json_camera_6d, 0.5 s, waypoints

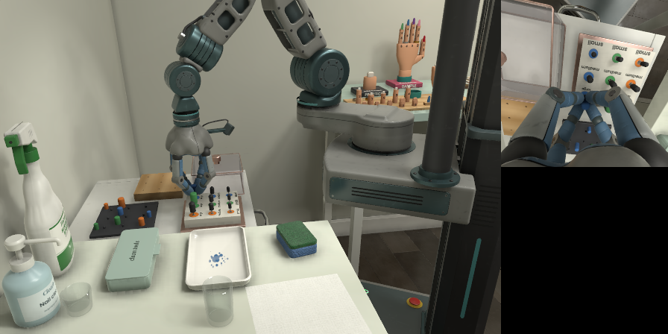R -139 47 969, 4 92 40, -49 36 -79, 12, tips 0 -14 157, 16 0 157, 0 17 157, -15 0 158. Base. Camera 485, -4 -92 -40
{"arm": {"position": [-0.139, 0.047, 0.969], "rotation": [0.870, 0.164, -0.465, -0.492, 0.363, -0.791], "gripper": 0.012, "thumb": [0.000, -0.014, 0.157], "index": [0.016, 0.000, 0.157], "middle": [0.000, 0.017, 0.157], "ring": [-0.015, 0.000, 0.158]}, "base": [0.000, 0.000, 0.000]}

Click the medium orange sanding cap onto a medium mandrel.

{"arm": {"position": [-0.162, 0.027, 0.944], "rotation": [0.867, 0.168, -0.468, -0.496, 0.365, -0.788], "gripper": 0.021, "thumb": [0.000, -0.021, 0.157], "index": [0.021, 0.000, 0.157], "middle": [0.000, 0.021, 0.157], "ring": [-0.020, 0.000, 0.157]}, "base": [0.000, 0.000, -0.001]}
